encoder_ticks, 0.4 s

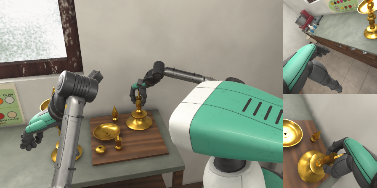R joints 133 91 -101 109 71 -76 39, 526 -465 918, -1 0 -100, 93 -36 -1, 29, tips 15 25 124, 24 69 125, 6 70 125, -9 40 61, -21 40 55. L joints 121 35 -52 98 73 -115 53, 520 133 1138, 0 0 -100, -100 0 0, 96, tips 15 12 123, 21 -106 124, 4 -106 125, -13 -107 122, -28 -104 102. Torso joints 126. Base. Camera 143 514 1568, 31 -81 -50, -94 -35 -1
3561,3086,894,3290,2860,1186,2494,29,15,25,124,24,69,125,6,70,125,-9,40,61,-21,40,55,3419,2448,1455,3167,2878,734,2649,96,15,12,123,21,-106,124,4,-106,125,-13,-107,122,-28,-104,102,126,0,0,2048

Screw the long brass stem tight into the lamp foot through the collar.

3643,2897,757,3229,2768,878,3133,14,15,30,124,24,67,125,6,68,125,-10,40,60,-21,40,54,3419,2445,1459,3164,2876,731,2647,96,15,12,123,21,-106,124,4,-106,125,-13,-107,122,-28,-104,102,125,0,0,2048
